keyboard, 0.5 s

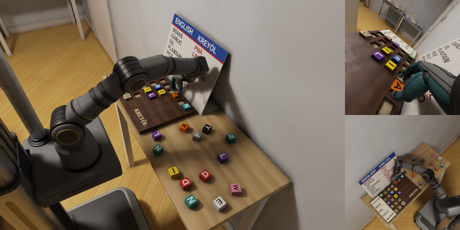R 15 699 881, -16 98 -7, -45 0 89, 38, tips 12 14 105, 18 64 106, 3 66 105. Base. Camera 755, 0 69 72, 100 0 0

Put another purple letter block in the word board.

> a33 r14 s93 i2 q1 l4 x2 index -1 0 0
